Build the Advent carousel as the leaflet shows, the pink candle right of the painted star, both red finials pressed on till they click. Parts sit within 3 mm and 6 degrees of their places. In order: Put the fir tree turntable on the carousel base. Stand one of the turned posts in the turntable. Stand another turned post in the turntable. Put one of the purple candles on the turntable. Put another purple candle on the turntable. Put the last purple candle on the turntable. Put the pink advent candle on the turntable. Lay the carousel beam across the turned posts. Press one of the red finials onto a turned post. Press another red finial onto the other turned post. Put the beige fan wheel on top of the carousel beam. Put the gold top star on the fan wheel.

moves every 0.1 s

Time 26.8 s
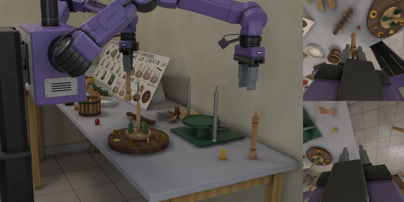C515 R570573568500600500541500409034e488502577 L466584694500600500475500403024e394510732

L501500498 B500500512
R500500498 L501500498500501500500
R500500498
hold
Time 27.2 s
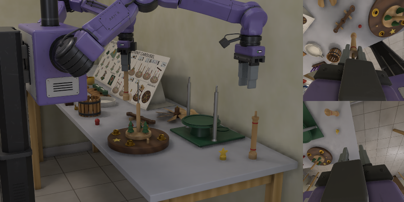C515 R571573571500600500543500410034e489502578 L465584695500600500476500403024e392509732

L500499500
hold
hold
hold
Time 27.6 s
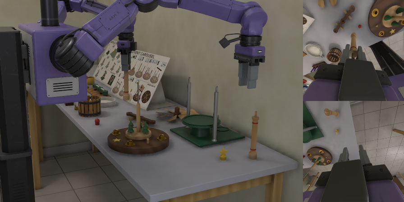C515 R571573571500600500543500410034e489502578 L465584695500600500476500403024e392509732

L501500490
L503500479
L505500464
L507499453500499500500e528485481
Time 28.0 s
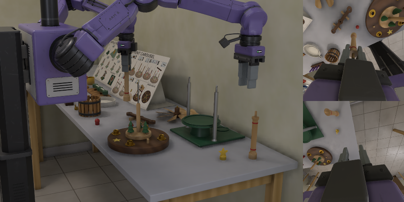C515 R571573571500600500543500410034e489502578 L466584689500600500476500403024e396507729

L507500446
L507502443
L507508444
L507515448499499500500e537493471
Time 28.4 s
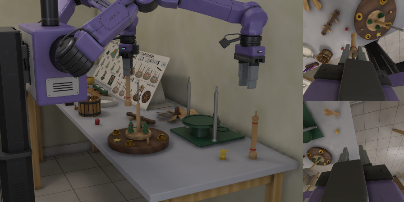C515 R571573571500600500543500410034e489502578 L469585669500600501477501403024e408500719

L505527462e534502479
L503537477e528509488
L501536491e520511495
L500528498
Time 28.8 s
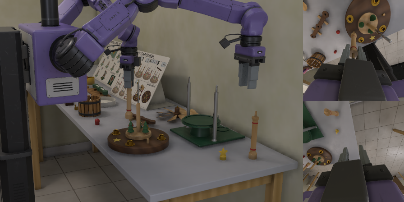C515 R571574571500600500543500410034e489502578 L470596659499600500477500403024e420502713

L500515501
L499507500
hold
L500500500
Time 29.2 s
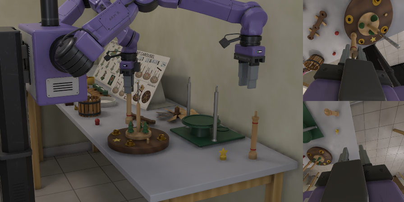C515 R571573571500600500543500410034e489502578 L470600659500600500477500403024e421503713

hold
hold
hold
hold
L501503500
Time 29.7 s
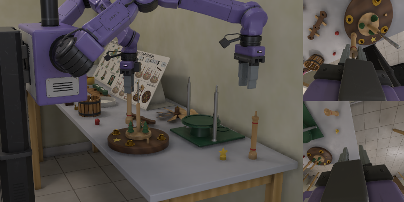C515 R571573571500600500543500410034e489502578 L470600659500600500477500403024e421503713

L502507501
L502512501
L501516500
L500516499
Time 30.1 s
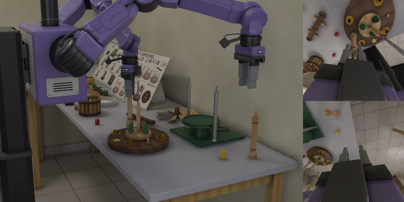C515 R571573571500600500543500410034e489502578 L471604659500600500477500403024e423505712

L499515500
hold
L499504500
hold
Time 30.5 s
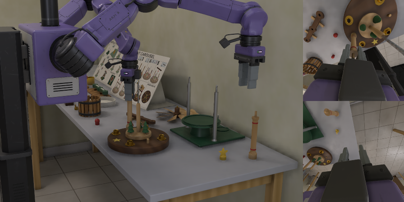C515 R571573571500600500543500410034e489502578 L471608659500600500477500403024e425506712

hold
R500500500500500500518 L500500500500500500527
hold
hold
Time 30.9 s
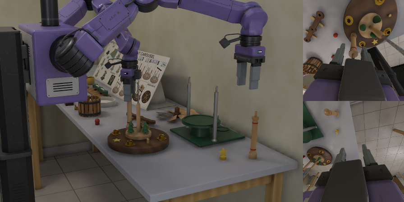C515 R571573571500600500543500410052e489502578 L471608659500600500477500403051e425506712

hold
R502502505 L500495500e498501503
R506507513501498499500 L500486500e493497504
R512515525502496497500 L500473500e487492504
